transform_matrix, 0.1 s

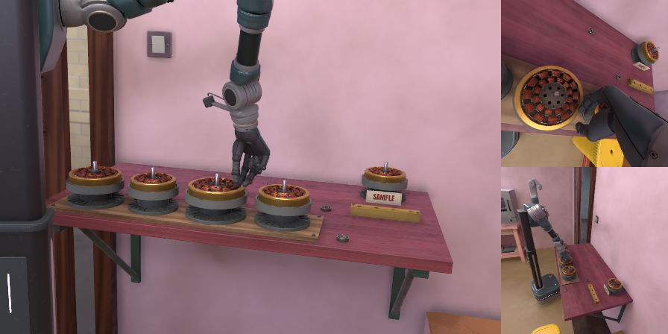R 107 -485 121, -28 23 -93, 72 -60 -36, 18, tips 15 30 125, 24 63 125, 6 63 125, -10 40 66, -21 39 59. Base. Camera -1195 -323 478, 96 -14 -24, -13 -99 4
matrix: 0.637 0.717 -0.282 0.107 0.771 -0.596 0.226 -0.485 -0.006 -0.361 -0.933 0.121; gripper: 0.018; thumb: 0.015 0.030 0.125; index: 0.024 0.063 0.125; middle: 0.006 0.063 0.125; ring: -0.010 0.040 0.066; little: -0.021 0.039 0.059
base: 0.000 0.000 0.000

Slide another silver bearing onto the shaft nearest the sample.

matrix: 0.670 0.697 -0.255 0.135 0.742 -0.636 0.214 -0.495 -0.013 -0.332 -0.943 0.135; gripper: 0.029; thumb: 0.015 0.022 0.125; index: 0.024 0.071 0.125; middle: 0.006 0.071 0.125; ring: -0.010 0.040 0.065
